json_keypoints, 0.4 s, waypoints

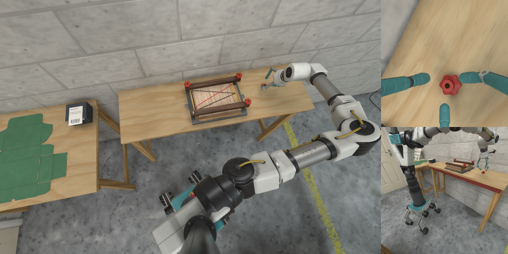R 358 -784 874, 37 -23 -90, -82 37 -43, 48, tips 0 -30 200, 27 15 199, -26 15 199. Base. Head -34 69. Camera 94 -44 1788, 30 -20 -93, -56 -83 -1
{"arm": {"points": [314.1, -756.9, 981.8, 386.0, -796.9, 888.1, 330.1, -771.4, 859.0], "thumb": [0.0, -30.1, 199.6], "index": [26.7, 15.3, 199.2], "middle": [-26.1, 15.3, 199.1]}, "base": [0.0, 0.0, 0.000], "head": [-0.599, 1.200]}

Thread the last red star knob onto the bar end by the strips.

{"arm": {"points": [355.5, -780.5, 983.8, 397.4, -800.3, 868.0, 334.7, -774.5, 861.0], "thumb": [0.0, -30.2, 199.6], "index": [26.8, 15.3, 199.2], "middle": [-26.2, 15.4, 199.1]}, "base": [-0.1, 0.1, 0.000]}
